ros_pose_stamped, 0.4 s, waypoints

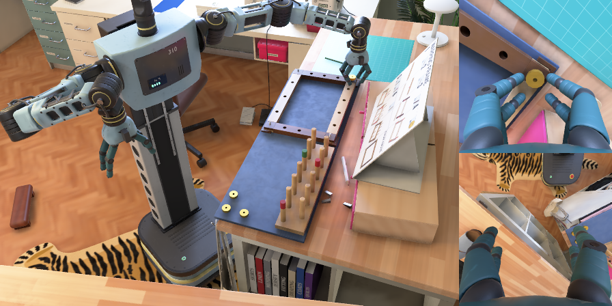R 401 -300 1218, 0 0 -100, 0 100 0, 112, tips 19 -66 131, 19 66 131, -19 66 131, -19 -66 131. L 363 688 970, 0 -1 -100, 46 89 -1, 33, tips 19 24 131, 19 -25 131, -19 -25 131, -19 24 131. Base. Camera 1314 -574 2049, -61 40 -69, 62 78 -9
right_pose: {position: {x: 0.4011, y: -0.2997, z: 1.2180}, orientation: {x: 0.000, y: -1.000, z: 0.001, w: 0.001}}
right_gripper: {position: 0.1117}
right_thumb: {thumb_x: 0.0186, thumb_y: -0.0659, thumb_z: 0.1311}
right_index: {index_x: 0.0186, index_y: 0.0658, index_z: 0.1312}
right_middle: {middle_x: -0.0186, middle_y: 0.0657, middle_z: 0.1312}
right_ring: {ring_x: -0.0186, ring_y: -0.0657, ring_z: 0.1312}
left_pose: {position: {x: 0.3632, y: 0.6876, z: 0.9701}, orientation: {x: 0.239, y: 0.971, z: -0.005, w: 0.000}}
left_gripper: {position: 0.0325}
left_thumb: {thumb_x: 0.0186, thumb_y: 0.0241, thumb_z: 0.1306}
left_index: {index_x: 0.0186, index_y: -0.0247, index_z: 0.1312}
left_middle: {middle_x: -0.0186, middle_y: -0.0245, middle_z: 0.1311}
left_ring: {ring_x: -0.0186, ring_y: 0.0243, ring_z: 0.1309}
base: {forward: 0.0000, left: 0.0000, turn_left: 0.000}

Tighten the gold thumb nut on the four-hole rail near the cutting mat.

right_pose: {position: {x: 0.4014, y: -0.3000, z: 1.2176}, orientation: {x: 0.000, y: -1.000, z: 0.000, w: 0.001}}
right_thumb: {thumb_x: 0.0186, thumb_y: -0.0658, thumb_z: 0.1312}
right_index: {index_x: 0.0186, index_y: 0.0657, index_z: 0.1312}
left_pose: {position: {x: 0.3609, y: 0.7073, z: 0.9701}, orientation: {x: -0.329, y: 0.944, z: -0.001, w: -0.002}}
left_gripper: {position: 0.0327}
left_thumb: {thumb_x: 0.0187, thumb_y: 0.0238, thumb_z: 0.1305}
left_index: {index_x: 0.0186, index_y: -0.0246, index_z: 0.1312}
left_middle: {middle_x: -0.0186, middle_y: -0.0248, middle_z: 0.1312}
left_ring: {ring_x: -0.0186, ring_y: 0.0240, ring_z: 0.1310}
base: {forward: 0.0005, left: 0.0006, turn_left: 0.000}
